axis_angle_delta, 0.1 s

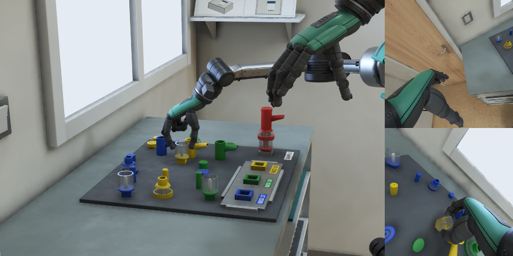R 593 -357 64, -1 -1 -100, 97 -25 0, 34, tips 15 21 125, 24 71 125, 7 70 126, -10 40 66, -21 39 60. L 422 265 336, -1 0 -100, -100 -3 1, 96, tips 15 12 123, 21 -106 124, 4 -106 125, -13 -107 122, -28 -104 102. Base. Camera 678 1174 553, -7 -96 -28, -100 8 -2

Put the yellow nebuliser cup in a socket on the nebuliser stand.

right position: 0.0 0.0 0.0; gripper: 1.8; thumb: 0.1 1.3 -0.3; index: -0.1 -0.4 -0.1; middle: 0.0 -0.5 -0.2; ring: 0.0 0.0 -0.3; little: 0.0 0.0 -0.3
base: 0.0 0.0 0.0
